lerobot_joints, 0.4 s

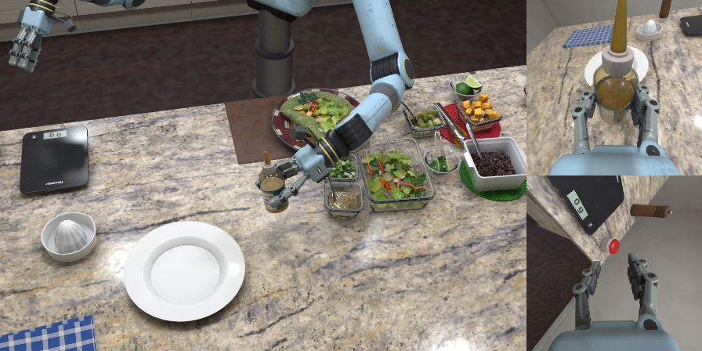R joints 31 24 97 33 -76 77, 655 -339 1094, 76 17 -63, 59 22 77, 46. L joints 25 39 82 76 -54 124, 648 408 1067, 79 -43 -43, -56 -80 -22, 49. Torso joints 524. Camera 1458 943 2192, -56 -38 -74, -56 83 0
{"right_j1.pos": 31.3, "right_j2.pos": 24.0, "right_j3.pos": 96.6, "right_j4.pos": 33.1, "right_j5.pos": -76.0, "right_j6.pos": 77.4, "right_grip.pos": 45, "left_j1.pos": 24.6, "left_j2.pos": 39.2, "left_j3.pos": 81.5, "left_j4.pos": 76.2, "left_j5.pos": -54.0, "left_j6.pos": 123.9, "left_grip.pos": 47, "t1.pos": 524.5}

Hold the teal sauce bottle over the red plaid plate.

{"right_j1.pos": 39.8, "right_j2.pos": 19.2, "right_j3.pos": 88.7, "right_j4.pos": 30.7, "right_j5.pos": -81.7, "right_j6.pos": 90.5, "right_grip.pos": 45, "left_j1.pos": 33.6, "left_j2.pos": 26.8, "left_j3.pos": 79.2, "left_j4.pos": 67.0, "left_j5.pos": -67.7, "left_j6.pos": 117.5, "left_grip.pos": 42, "t1.pos": 524.6}
